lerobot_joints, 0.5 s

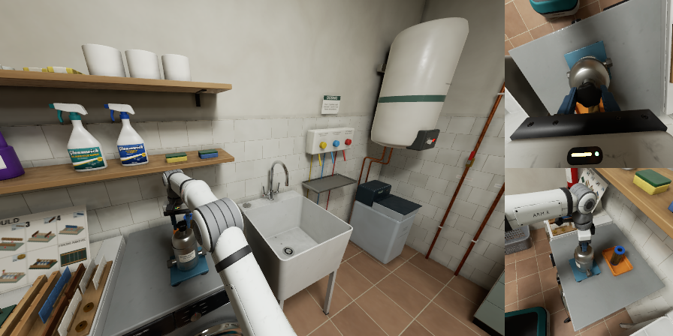R joints -24 45 54 0 82 25, 681 275 236, 0 0 -100, 2 100 0, 43. Torso joints 498. Camera 14 127 721, 91 -23 -33, -25 -97 0
{"j1.pos": -24.0, "j2.pos": 44.7, "j3.pos": 53.6, "j4.pos": -0.2, "j5.pos": 81.8, "j6.pos": 25.3, "grip.pos": 39, "t1.pos": 497.6}

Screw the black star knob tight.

{"j1.pos": -24.1, "j2.pos": 44.4, "j3.pos": 54.2, "j4.pos": -0.1, "j5.pos": 80.9, "j6.pos": 87.5, "grip.pos": 31, "t1.pos": 497.6}
